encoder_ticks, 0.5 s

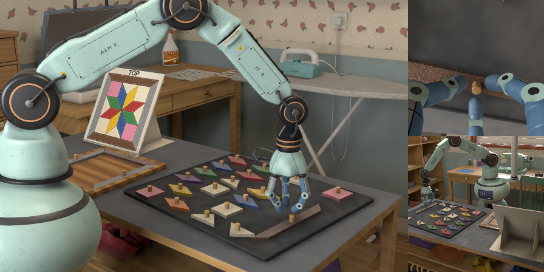R joints 38 51 85 6 40 -19, 443 -355 837, 0 0 -100, 92 -39 0, 25, tips 0 -20 146, 18 10 146, -18 10 147. Torso joints 303. Base. Camera -631 -1018 1413, 72 63 -30, 65 -76 -2
2475,2628,3015,2116,2498,1828,25,0,-20,146,18,10,146,-18,10,147,303,0,0,2048

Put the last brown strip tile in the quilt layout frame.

2487,2641,2989,2116,2506,1861,25,0,-21,146,18,10,146,-18,10,147,303,0,0,2048
